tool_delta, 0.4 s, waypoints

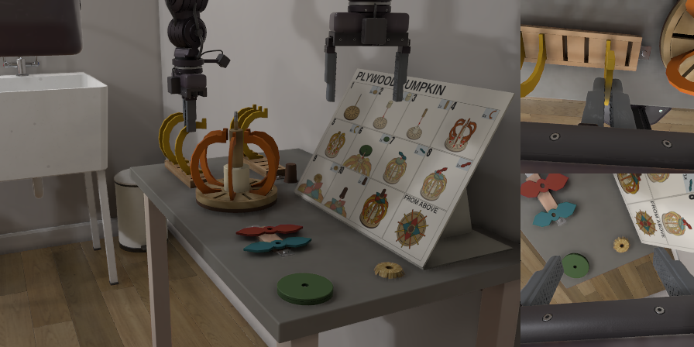R 162 124 885, -1 100 0, 100 1 7, 95. L -160 254 1279, 0 100 0, 43 0 -90, 5. Base. Camera 1146, 0 28 96, 100 0 0

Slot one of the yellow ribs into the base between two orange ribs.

R500500500 L503523358500501481495 B500500500
